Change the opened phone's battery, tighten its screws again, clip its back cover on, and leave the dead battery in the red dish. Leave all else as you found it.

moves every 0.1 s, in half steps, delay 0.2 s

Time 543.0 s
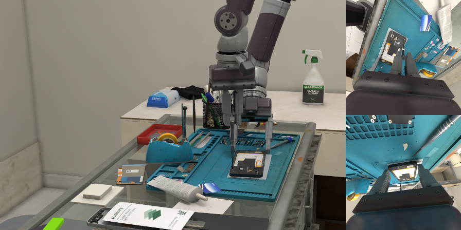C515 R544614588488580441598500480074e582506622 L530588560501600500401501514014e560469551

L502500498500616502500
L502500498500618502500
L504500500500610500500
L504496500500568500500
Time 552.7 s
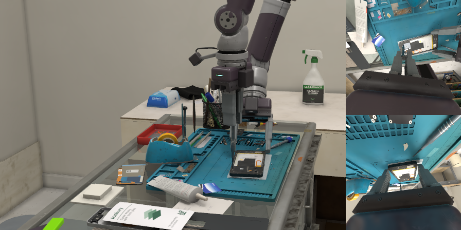C515 R544614588488580441598500480074e582506622 L531588560501600500556500583014e562469550

hold
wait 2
L502498498
L502500498
hold
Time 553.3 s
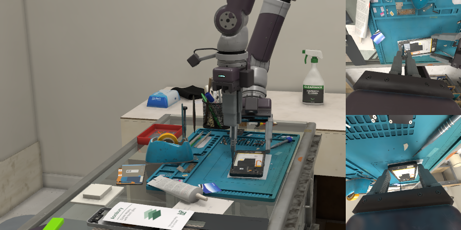C515 R544614588488580441598500480074e582506622 L531588560501600500553500585014e562470550

L504502500
hold
hold
hold
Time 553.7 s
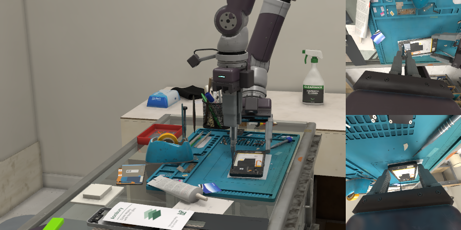C515 R544614588488580441598500480074e582506622 L531589560501600500553500585014e562470550

L502502500
L502502500500508500500
L502502500500546500500
L502502498500588500500
L502502498500610500500
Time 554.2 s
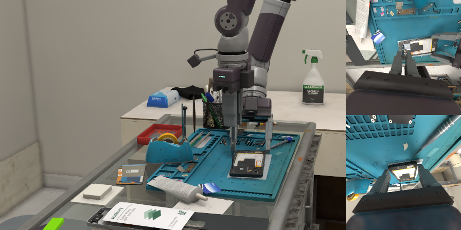C515 R544614587488580441598500480074e582506622 L531589560501600500558500581014e561470550

L500502498500616500500
L500502500500616500500
L500502500500618498500
L500502500500618500500
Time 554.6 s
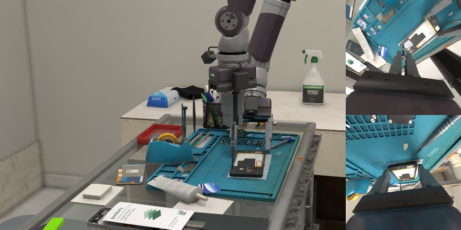C515 R544614587488580441598500480074e582506622 L531589560500600500598500518014e561470550

L502502500500616500500
L502502500500616500500
L502502500500618500500
L502502500500616500500
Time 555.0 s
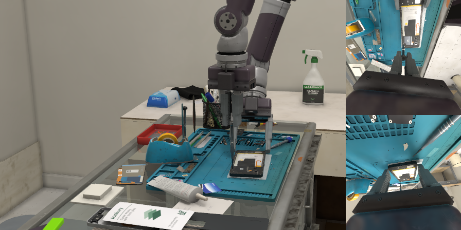C515 R544614587488580441598500480074e582506622 L530589560500600500579500438014e561470550

L502502502500618500500
L502502502500616500500
L502502502500616500500
L502502500500616500500
